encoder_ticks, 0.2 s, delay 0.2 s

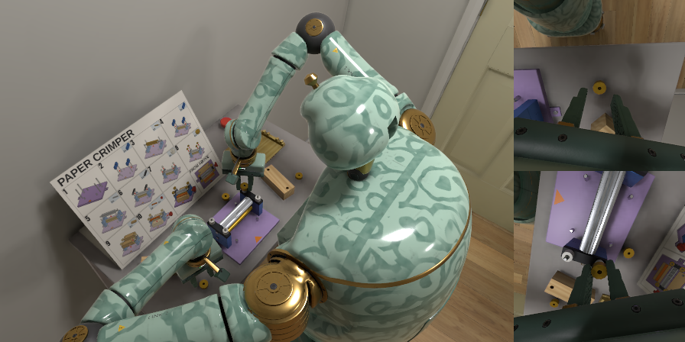R joints 127 12 -130 115 121 -59 161, 400 -57 104, 0 0 -100, 84 54 0, 22. L joints 90 56 -105 138 99 -95 98, 324 205 55, 0 0 -100, 27 96 0, 37. Torso joints 286. Base. Camera -37 448 996, 39 -50 -78, -78 -62 1
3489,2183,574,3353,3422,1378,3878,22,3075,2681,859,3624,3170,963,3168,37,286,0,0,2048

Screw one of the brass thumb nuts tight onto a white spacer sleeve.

3449,2212,619,3350,3407,1314,3632,32,3033,2674,849,3600,3115,986,3154,37,286,0,0,2048
